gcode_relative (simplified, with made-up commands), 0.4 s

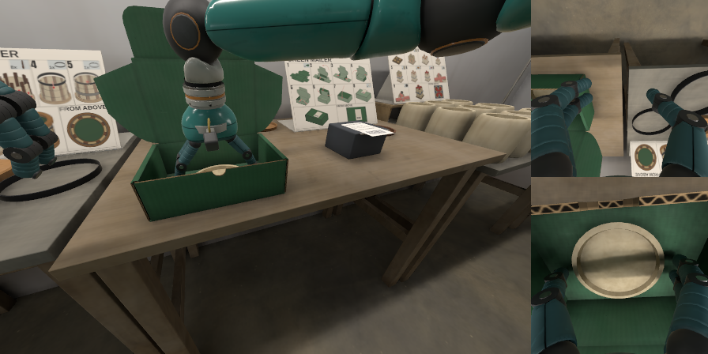R 525 -12 803, 14 0 -99, -5 100 -1, 126, tips 0 -80 143, 12 78 144, -12 78 144. L 401 202 922, 14 0 -99, 0 100 0, 75, tips 0 47 146, 12 -46 147, -12 -46 147. Base. Head -15 31. Camera 190 -23 993, 83 -22 -52, -26 -97 0

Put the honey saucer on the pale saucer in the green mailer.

T1 G91 G1 X-2.5 Y0.1 Z27.0
T1 M100 (thumb) 0.0 -1.6 -1.6
T1 M100 (index) 0.0 2.1 -1.3
T1 M100 (middle) 0.0 1.5 -1.4
T2 G91 G1 X0.0 Y0.0 Z0.0 A0.0 B0.0 C0.0 S75.1
